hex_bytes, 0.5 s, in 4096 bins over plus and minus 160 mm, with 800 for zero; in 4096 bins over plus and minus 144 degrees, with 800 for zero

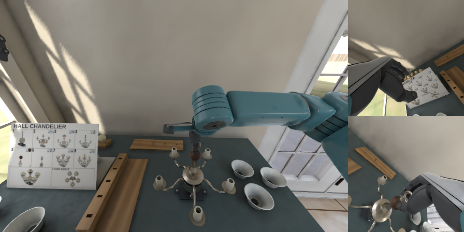R 75 283 311, 3 100 1, 13 -2 99, 19, tips 17 26 124, 22 60 125, 5 61 125. L -406 -2 274, 0 100 0, 18 0 -98, 50, tips 15 -14 125, 21 -79 125, 4 -80 126. Base. Head -11 27. Camera 546, 0 46 89, 100 0 0

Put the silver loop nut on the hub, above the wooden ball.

8117DA80680980952697F7F778D7FE8028A380480087180280080080080080080079A800800800800800800800800800800800800800800
